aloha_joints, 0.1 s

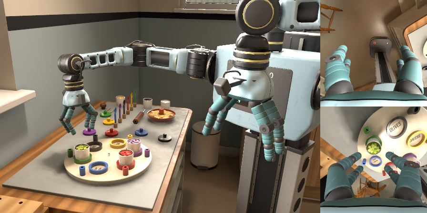R joints 97 86 -97 94 -82 89 8, 425 -466 160, 1 14 -99, -100 1 0, 52, tips 18 -34 130, 19 34 131, -19 34 131, -19 -34 131. L joints 142 37 -119 106 -50 87 -33, 411 139 334, 0 0 -100, 0 -100 0, 112, tips 19 66 131, 19 -66 131, -19 -66 131, -19 66 131. Torso joints 669. Base. Camera 857 385 561, -65 -68 -33, -73 69 2
[2.480, 0.654, -2.071, 1.844, -0.880, 1.524, -0.581, 1.00, 0.019, 0.066, 0.131, 0.019, -0.066, 0.131, -0.019, -0.066, 0.131, -0.019, 0.066, 0.131, 1.693, 1.504, -1.690, 1.637, -1.428, 1.548, 0.146, 0.46, 0.018, -0.034, 0.130, 0.019, 0.034, 0.131, -0.019, 0.034, 0.131, -0.019, -0.034, 0.131, 0.669, 0.000, 0.000, 0.000]

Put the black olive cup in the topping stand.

[2.482, 0.653, -2.070, 1.846, -0.879, 1.524, -0.578, 1.00, 0.019, 0.066, 0.131, 0.019, -0.066, 0.131, -0.019, -0.066, 0.131, -0.019, 0.066, 0.131, 1.693, 1.506, -1.689, 1.637, -1.428, 1.548, 0.144, 0.47, 0.018, -0.034, 0.130, 0.019, 0.034, 0.131, -0.019, 0.034, 0.131, -0.019, -0.034, 0.131, 0.669, -0.002, -0.001, -0.003]
